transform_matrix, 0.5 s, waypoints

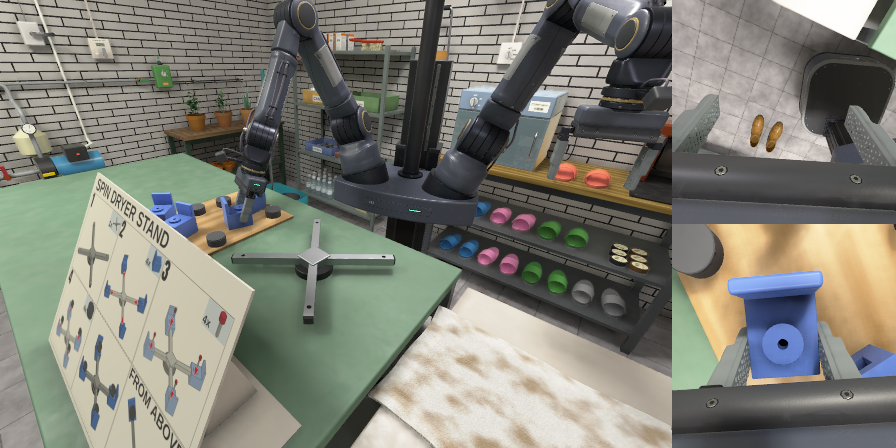R 437 -384 860, 30 -22 -93, -59 -81 0, 52. L 361 383 1068, 0 0 -100, 0 -100 0, 110. Base. Camera 1032 156 1250, -81 -34 -48, -39 92 2
right matrix: 0.752 -0.585 0.305 0.437 -0.543 -0.811 -0.218 -0.384 0.375 -0.002 -0.927 0.860; gripper: 0.052
left matrix: 1.000 0.000 -0.002 0.361 0.000 -1.000 0.000 0.383 -0.002 0.000 -1.000 1.068; gripper: 0.110
base: 0.000 0.000 0.000

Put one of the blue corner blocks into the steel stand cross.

right matrix: 0.753 -0.583 0.305 0.443 -0.541 -0.813 -0.218 -0.377 0.374 -0.001 -0.927 0.882; gripper: 0.042
left matrix: 1.000 0.000 -0.002 0.361 0.000 -1.000 0.000 0.383 -0.002 0.000 -1.000 1.067
base: 0.000 0.000 0.001
